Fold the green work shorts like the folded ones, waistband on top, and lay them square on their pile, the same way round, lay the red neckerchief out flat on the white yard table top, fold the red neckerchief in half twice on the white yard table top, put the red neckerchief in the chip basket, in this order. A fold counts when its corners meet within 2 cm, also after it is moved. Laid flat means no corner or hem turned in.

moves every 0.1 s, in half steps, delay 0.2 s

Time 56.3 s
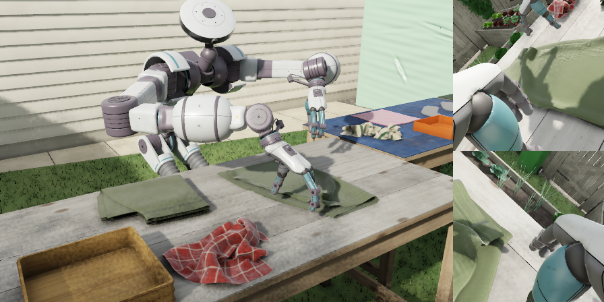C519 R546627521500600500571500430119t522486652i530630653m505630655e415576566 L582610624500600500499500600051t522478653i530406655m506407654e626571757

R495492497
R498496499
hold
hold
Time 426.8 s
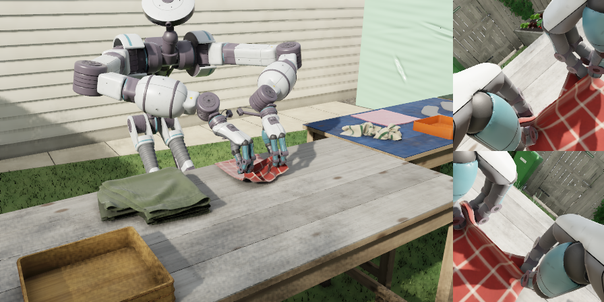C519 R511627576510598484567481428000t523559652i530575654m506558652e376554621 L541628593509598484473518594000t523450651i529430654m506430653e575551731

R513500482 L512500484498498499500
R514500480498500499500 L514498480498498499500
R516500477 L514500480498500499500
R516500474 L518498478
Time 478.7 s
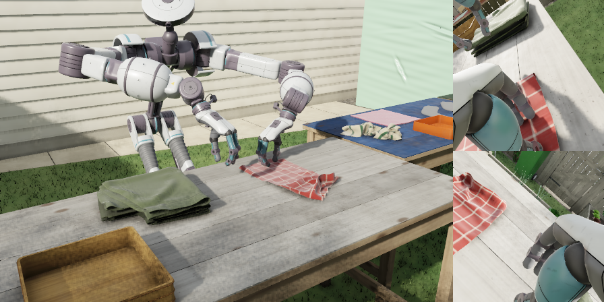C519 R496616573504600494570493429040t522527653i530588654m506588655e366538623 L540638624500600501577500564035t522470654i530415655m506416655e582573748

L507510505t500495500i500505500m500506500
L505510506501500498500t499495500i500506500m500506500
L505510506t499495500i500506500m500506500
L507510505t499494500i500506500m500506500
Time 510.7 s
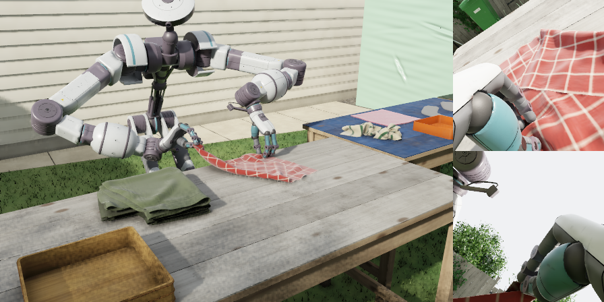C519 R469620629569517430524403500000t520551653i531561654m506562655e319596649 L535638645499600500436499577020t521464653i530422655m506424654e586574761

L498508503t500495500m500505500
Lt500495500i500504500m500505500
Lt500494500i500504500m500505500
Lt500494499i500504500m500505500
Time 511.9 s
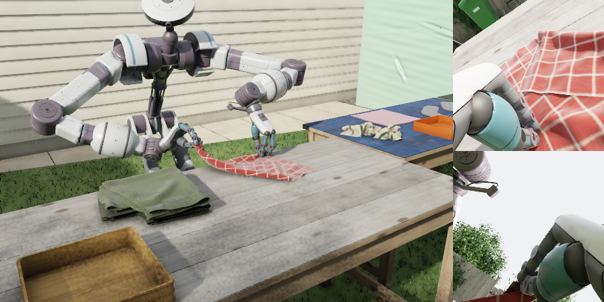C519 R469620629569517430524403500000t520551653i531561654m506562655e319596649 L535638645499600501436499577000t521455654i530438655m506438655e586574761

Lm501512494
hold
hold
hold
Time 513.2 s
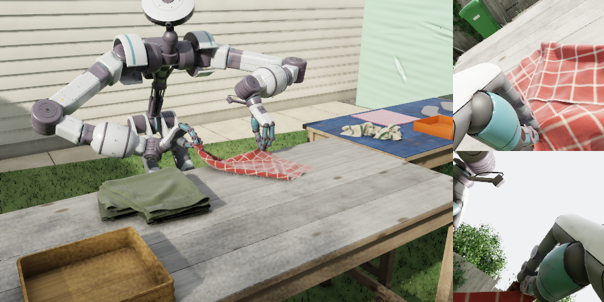C519 R469620629569517430524403500000t520551653i531561654m506562655e319596649 L535629647501600499439502579000t521452654i529436655m507439655e588571763

L499474504
L500480503498502499500
hold
hold
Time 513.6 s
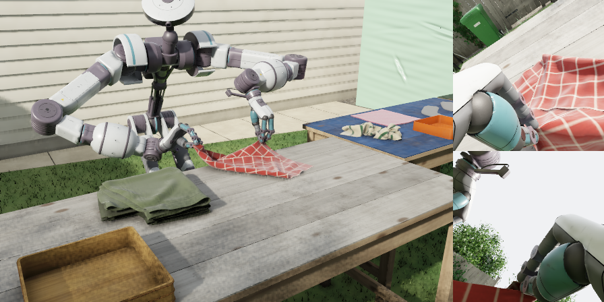C519 R469620629569517430524403500000t520551653i531561654m506562655e319596649 L535623648502600497441504581000t521452654i529436655m507439655e588567765

hold
hold
hold
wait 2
R503488502505500503500 L502492504498502499500
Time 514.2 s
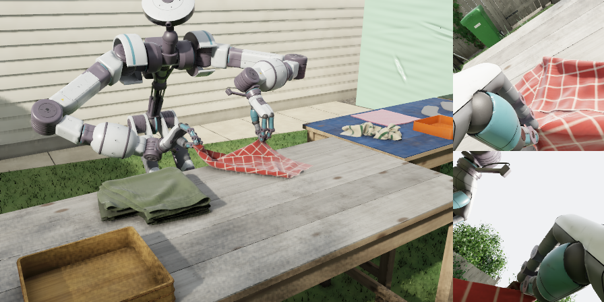C519 R469620629569517430524403500000t520551653i531561654m506562655e319596649 L535622648502600496442504581000t521452654i529436655m507439655e589567766

R508472506510502507500 L503482510497504498500
R511454508515504510500 L506472516495504497500
R514444512517506510500 L507466522495504497500
R515440513519506511500e503474485 L507464525495506497500
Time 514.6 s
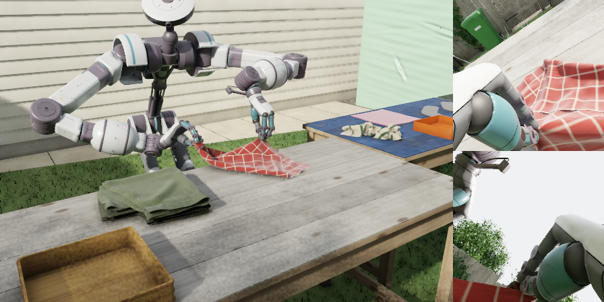C519 R470617630568522430527404496000t520551653i531561654m506562655e318595649 L535620649503600495443506582000t521452654i529436655m507439655e589566767

R516440512521506512500 L509464526495506497500e509478536
R515440510520506514500 L507466525495506497500
R515440510519506511500 L509464526495504497500
R514438512519506511500 L508464527495504497500
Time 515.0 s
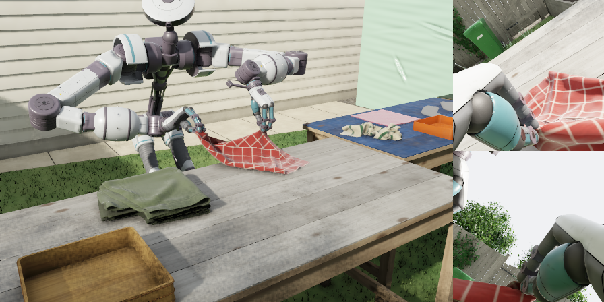C519 R473606632563537432534408481000t520551653i531561655m506563655e319590646 L537612654506599491446511583000t521452654i529436655m507439655e591563773

R514442512519506511500e527470472 L509464526495504497500
R510456510513504509500 L509464526495504497500
R507478505507502505500 L509466526495504497500
L506478519
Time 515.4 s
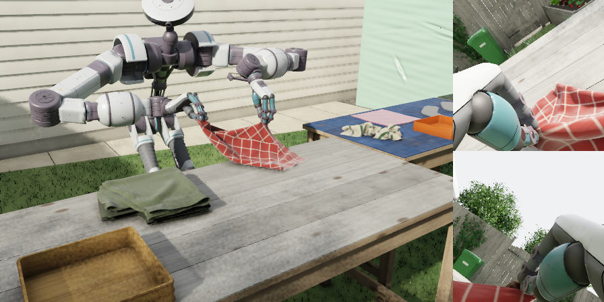C519 R476595634557551435541414468000t520552653i531561655m506563655e323585642 L539605659508599487449515585000t521452654i529436655m507439655e592560781

hold
hold
hold
hold
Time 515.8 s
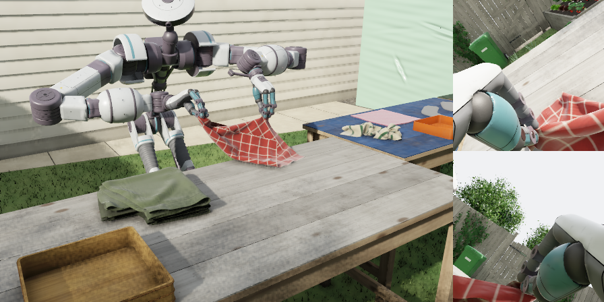C519 R476594635556552436541415467000t520552653i531561655m506563655e325583641 L540601662509598485450517585000t521452654i529436655m507439655e593559786

hold
hold
hold
hold
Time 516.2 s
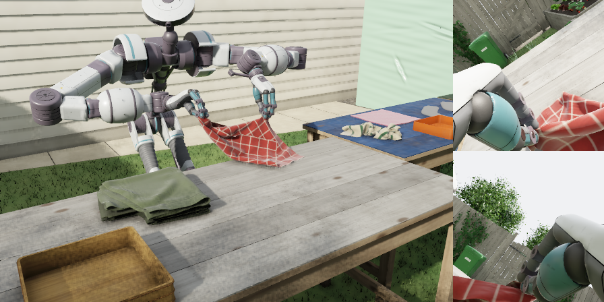C519 R476594635556552436541415467000t520552653i531561655m506563655e325583640 L540601662509598485450517585000t521452654i529436655m507439655e593559786

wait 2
R507494493505502503500 L504498498500502500500
R516486484511502508500 L508494496
R523476477518504513500 L513490492500502500500
R527472475521504515500 L515488493499504502500
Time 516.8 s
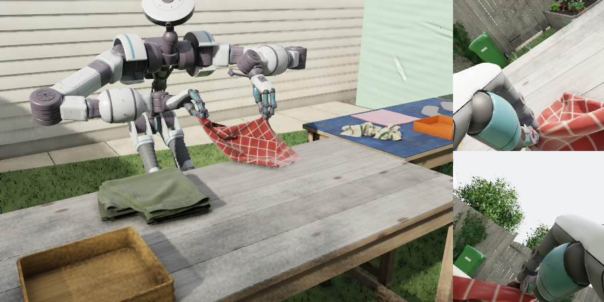C519 R476593634555553436542416466000t520552653i531561655m506563655e325583640 L540601662509599485451517585000t521452654i529436655m507439655e593559786

R526466477524504517500e539454469 L515484496499504502500
R522464479524504517500e541444470 L514484500500504500500
R518458486524504517500 L510482503500504500500
R513460489524506517500 L509482504500504500500e501486513
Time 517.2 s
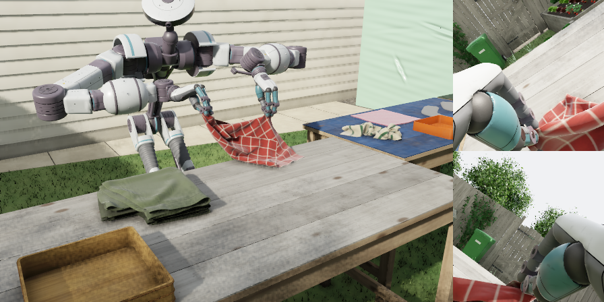C519 R481589630548567443549426454000t519552653i531561655m506563655e332577635 L543599660508599485452517586000t521452654i529436655m507439655e593558788

R510454497524506517500 L509478509499504502500e501484520
R508448503523508516500 L508474513
R506442509523508516500 L508470520500504500500
R508442513524508517500 L507470522
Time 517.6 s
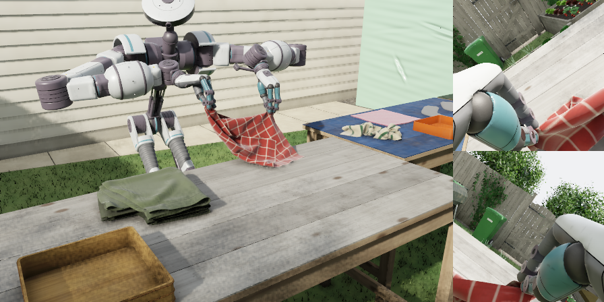C519 R484581628538580454555441441000t519552653i531562655m506563655e339566630 L545595661508599485455517587000t521452654i529436655m507439655e593555790

R507444515524508517500e550440481 L505470523500504500500
R506446516523508516500e548440485 L504474525
R502450521522506518500 L501476530500504500500
R499452526520506517500 L497478535500504500500
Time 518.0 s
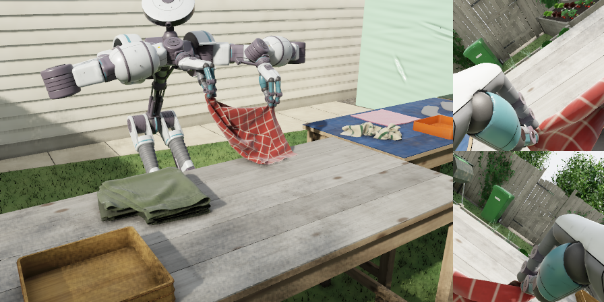C519 R485570631527590467557457430000t519553652i531562655m506563655e349555626 L546589665508599485457517588000t521452654i529436655m507439655e593553796

R494460530518506516500 L493480537500504500500
R491468533516506512500 L490484535500504500500
R491480526513504509500 L490490527500504500500
R493488520510502507500 L491496520
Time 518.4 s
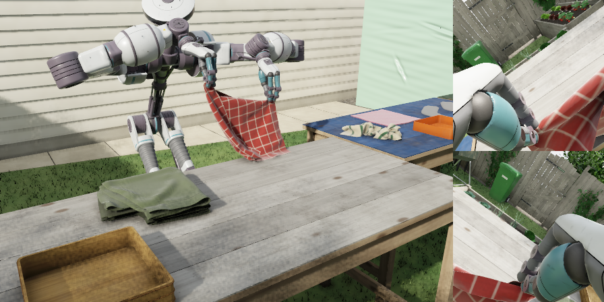C519 R484561637515597479558474423000t519553652i531562655m506563655e357546624 L546585672507599484459517590000t521452654i529436655m507439655e593551803

L495498511
hold
R498500499
hold
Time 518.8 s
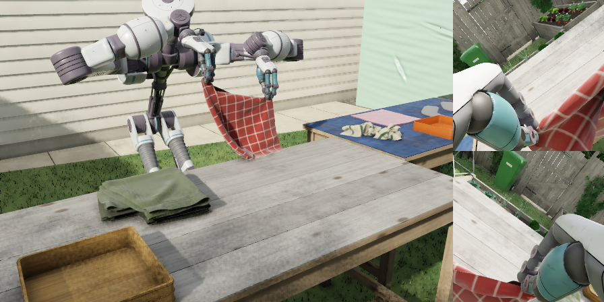C519 R482558641511598486557482420000t519553652i531562655m506563655e360543624 L544583676507598484460517590000t521452654i529436655m507439655e592551807

hold
hold
hold
hold
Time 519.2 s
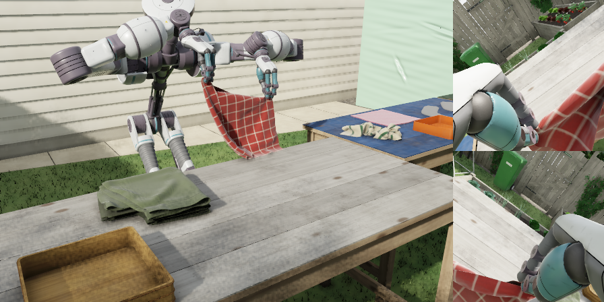C519 R482558641510598486557482420000t519553652i531562655m506563655e360543624 L544583676507599484460517590000t521452654i529436655m507439655e592551807

hold
hold
hold
hold
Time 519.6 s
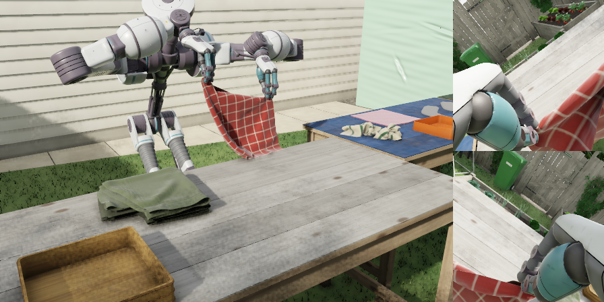C519 R482558641510598486557482420000t519553652i531562655m506563655e360543624 L544583676507599484460517590000t521452654i529436655m507439655e592551807

hold
R500500500502502501500
R499490502503506502500 L500490503
R499478504503512502500 L499478504
R498464506503518502500e528458498 L497466508
R500458507505524503500e529438504 L496460509e499480502
R498458506507524505500e526424509 L497458510
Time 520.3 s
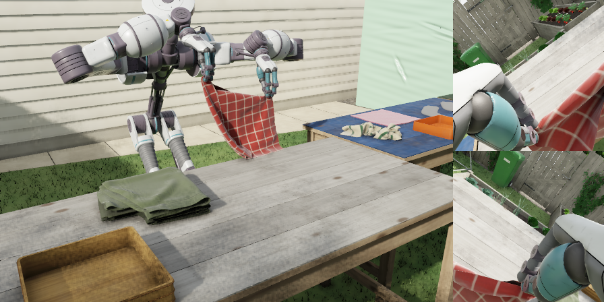C519 R482556641509599487554484418000t519553652i531562655m506563655e362541623 L544581677507598484460517590000t521452654i529436655m507439655e592550807

R498462506507522505500e515424510 L497460510
R497472505504516505500e509436511 L498472506
R498480503502512504500e504454508 L498480503
R499490502e504476505
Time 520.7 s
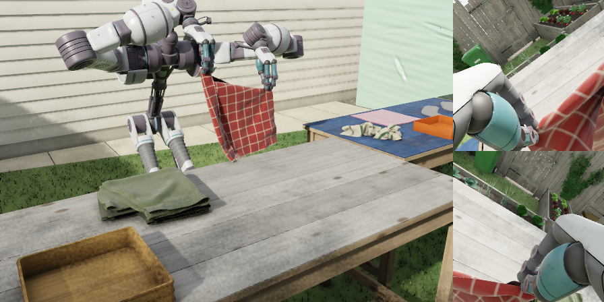C519 R481549643505599490541489410000t520553652i531563655m506563655e367528625 L543573679507598484460517590000t521452654i529436655m507439655e592547807

R500496500500502500500e500490503
hold
hold
hold
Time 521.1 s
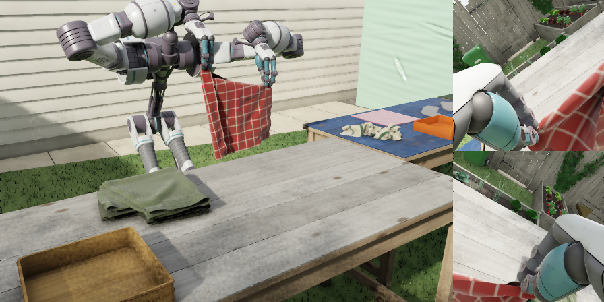C519 R481546644503600491537490408000t520553652i531563655m506563655e368522626 L543571679507599484460517590000t521452654i529436655m507439655e592546807

hold
hold
hold
hold
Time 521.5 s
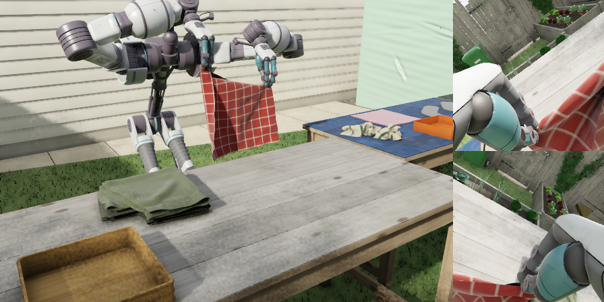C519 R481546644503599490537490408000t520553652i531563655m506563655e368521626 L543571679507599484460517590000t521452654i529436655m507439655e592546807

hold
hold
hold
hold
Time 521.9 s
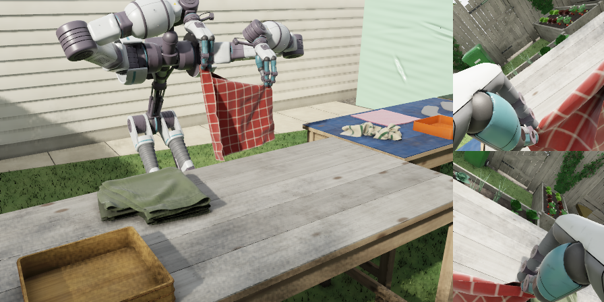C519 R481546644503599490537490408000t520553652i531563655m506563655e368521626 L543571679507599484460517590000t521452654i529436655m507439655e592546807

hold
hold
hold
hold
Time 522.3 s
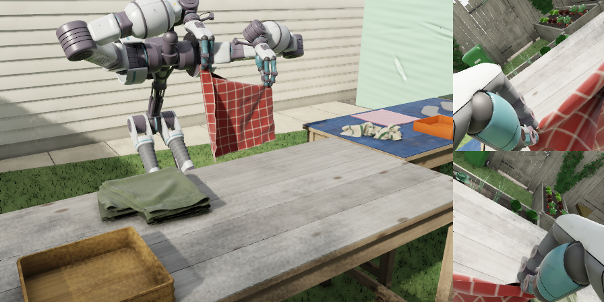C519 R481546644503599490537490408000t520553652i531563655m506563655e368522626 L543571679507599484460517590000t521452654i529436655m507439655e592546807

hold
hold
hold
hold
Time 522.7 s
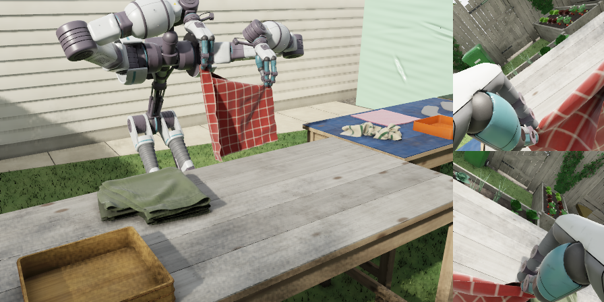C519 R481546644503599490537490408000t520553652i531563655m506563655e368522626 L543571679507599484460517590000t521452654i529436655m507439655e592546807

hold
hold
hold
hold
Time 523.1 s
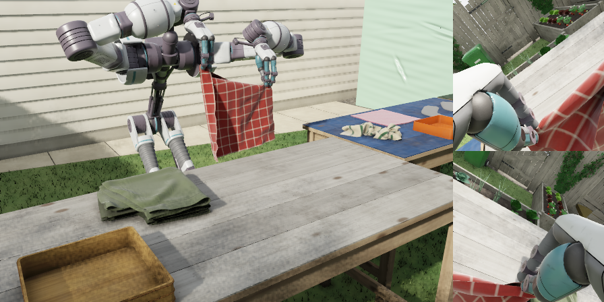C519 R481546644503599490537490408000t520553652i531563655m506563655e368522626 L543571679507599484460517590000t521452654i529436655m507439655e592546807

hold
hold
hold
hold
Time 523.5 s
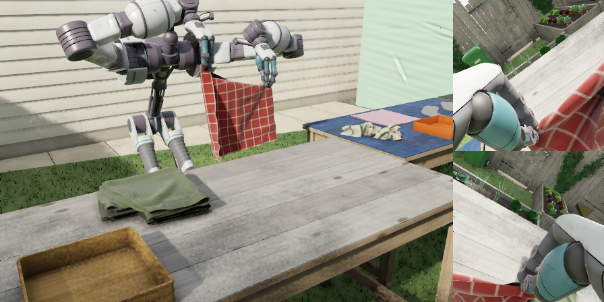C519 R481546644503599490537490408000t520553652i531563655m506563655e368522626 L543571679507599484460517590000t521452654i529436655m507439655e592546807

hold
hold
hold
hold
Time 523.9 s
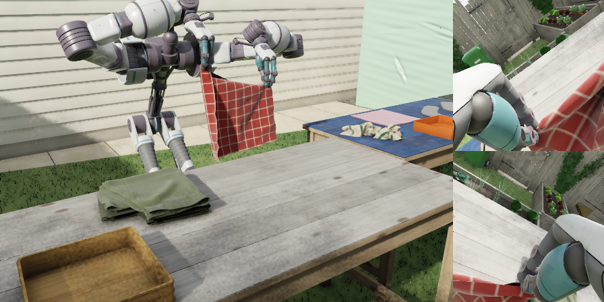C519 R481546644503599490537490408000t520553652i531563655m506563655e368522626 L543571679507599484460517590000t521452654i529436655m507439655e592546807

hold
hold
hold
hold
